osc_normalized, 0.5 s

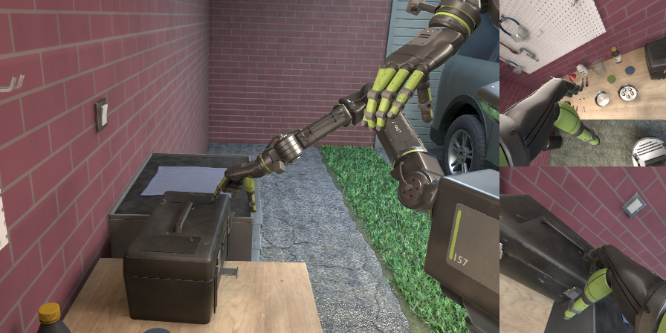R 402 -564 204, 24 -14 -96, 85 -46 28, 70, tips 16 -21 120, 22 93 128, 6 36 72, -10 34 63, -21 38 54. L 360 -14 559, 0 0 -100, -100 0 0, 96, tips 15 12 123, 21 -106 124, 4 -106 125, -13 -107 122, -28 -104 102. Camera 868 496 701, -42 -85 -32, -90 43 3

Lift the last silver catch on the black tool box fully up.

[0.132, -0.300, -0.017, -0.019, -0.037, 0.005, -0.47, 0.000, 0.000, 0.000, 0.000, 0.000, 0.000, 0.000, 0.000, 0.000, 0.000, 0.000, 0.000, 0.000, 0.000, 0.000, 0.005, 0.000, -0.001, 0.000, 0.000, 0.000, -1.00, 0.000, 0.000, 0.000, 0.000, 0.000, 0.000, 0.000, 0.000, 0.000, 0.000, 0.000, 0.000, 0.000, 0.000, 0.000]
